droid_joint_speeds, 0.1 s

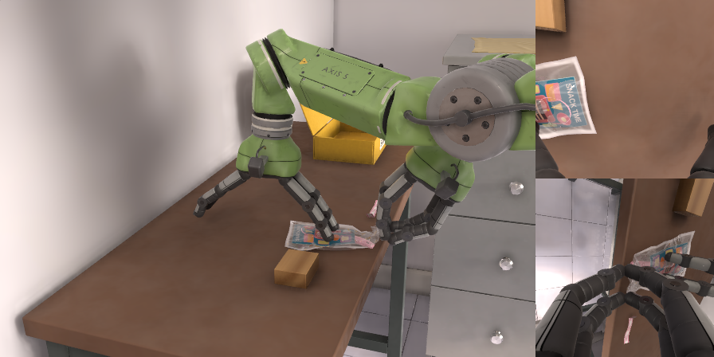R joints -38 -25 74 59 19 -92 35, 507 89 808, 49 20 -84, 72 44 53, 0, tips 18 -6 147, 18 6 147, -18 6 146, -18 -6 146. L joints -4 39 26 35 36 -119 -111, 678 175 793, 7 7 -100, 90 42 9, 126, tips 18 101 127, 18 -101 129, -18 -102 128, -18 102 129. Torso joints 607. Base. Camera 138 773 1175, 62 -70 -35, -76 -65 -3

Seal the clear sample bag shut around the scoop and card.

[0.05, 0.55, 0.01, -0.58, 0.27, -0.50, 0.17, 1.00, 0.000, 0.000, 0.000, 0.000, 0.000, 0.000, 0.000, 0.000, 0.000, 0.000, 0.000, 0.000, 0.00, 0.00, 0.00, 0.00, 0.00, 0.00, 0.00, 0.00, 0.000, 0.000, 0.000, 0.000, 0.000, 0.000, 0.000, 0.000, 0.000, 0.000, 0.000, 0.000, 0.000, 0.000, 0.000, 0.00]
